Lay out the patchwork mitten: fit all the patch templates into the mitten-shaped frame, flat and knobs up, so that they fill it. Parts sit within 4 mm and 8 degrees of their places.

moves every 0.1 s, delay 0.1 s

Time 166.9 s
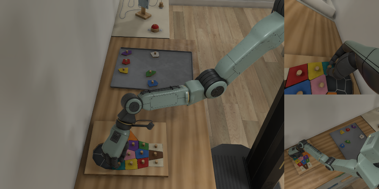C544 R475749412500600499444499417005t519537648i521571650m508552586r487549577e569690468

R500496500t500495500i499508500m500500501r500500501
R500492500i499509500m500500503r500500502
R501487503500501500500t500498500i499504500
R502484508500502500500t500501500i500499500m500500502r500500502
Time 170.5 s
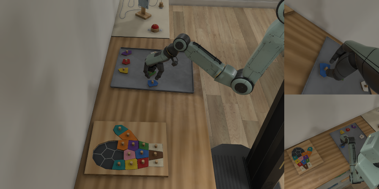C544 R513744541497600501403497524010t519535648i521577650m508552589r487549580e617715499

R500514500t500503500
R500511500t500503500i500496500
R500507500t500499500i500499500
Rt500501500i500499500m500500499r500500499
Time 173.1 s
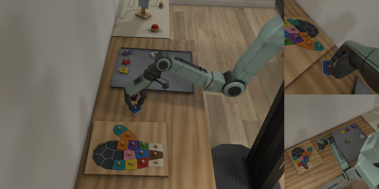C544 R489741481497600500404498473001t519541648i521570650m508552585r487549576e601711492

R478499445499486500500
R478499445499486501500
R479500445499486501500
R479500445499486501500
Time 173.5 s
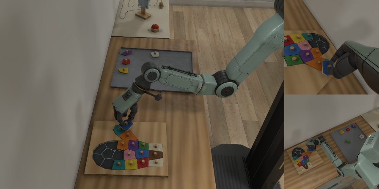C544 R480741457498600499412498453001t519541648i521570650m508552585r487549576e589706486

R479499445499486501500
R479499445499487501500
R480500448499488500500
R481501452499488500500
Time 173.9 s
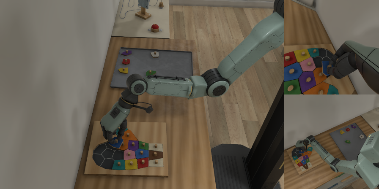C544 R470741432499600499424498435001t519541648i521570650m508552585r487549576e576697477

R484504461499490501500
R488506471499493501500
R493508482499496501500
R496507492499498501500
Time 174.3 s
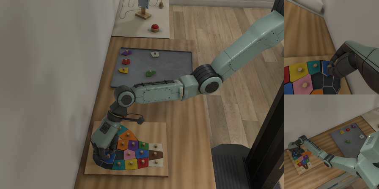C544 R464743416499600498433498425001t519541648i521570650m508552585r487549576e564685469

R498506497499499501500
R499504500
R500503501
hold
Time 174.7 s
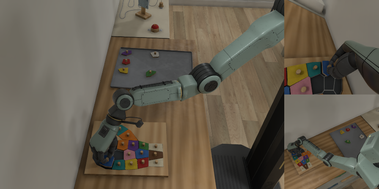C544 R463745415499600498434497425001t519541648i521570650m508552585r487549576e562682467

hold
R500500500
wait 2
R499502500
R499505500501500500500
R499506500
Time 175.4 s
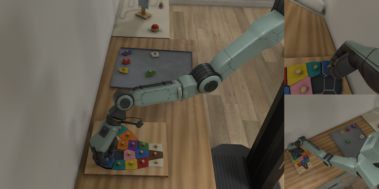C544 R463746415498600498434497425001t519541648i521570650m508552585r487549576e562682467

R500505500
R500504499
R501503499
R501502499
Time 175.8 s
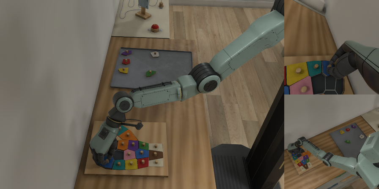C544 R463748415499600498434498425001t519541648i521570650m508552585r487549576e561681467

R501501498t501501500i500499500
R501501498t500501500
R500501500t500499500i500501500
hold
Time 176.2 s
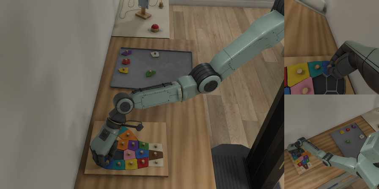C544 R463749414498600498434498425001t519541648i521570650m508552585r487549576e561682467

Rt500499500
R500500500t500499500i500501500
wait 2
R500496500t500497500i499503500
R500491501t500495500i499504500
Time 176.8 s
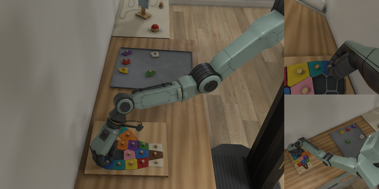C544 R463749414498600498434498425003t519540648i522571650m508552585r487549576e561682467

R501487504t500496500i499505500m500500502r500500502
R503485509500499499500m500500503r500500503
R507486521500498499500i500503500
R510489534500496500500m499500502r500500502
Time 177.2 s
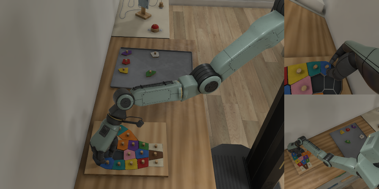C544 R463744416499600498435498424009t519536648i521576650m508552587r487549577e563683468

R514494547500495500500
R517498555500494499500
R518501559500493499500m500500501
R518501560500493499500
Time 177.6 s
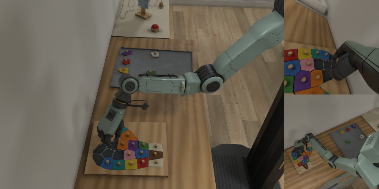C544 R470740435498600498440497420010t519535648i521577650m508552589r487549579e569692478

R518501560500493499500
R518501561500493499500
R518501561500493498500
R518501560500493498500
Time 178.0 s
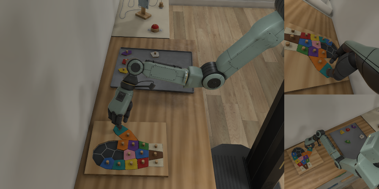C544 R478741461498600497449497414011t519535648i521578650m508552590r487549579e576698491

R517500560501493499500
R518500560501493499500
R518500560500493499500
R518501560500493499500
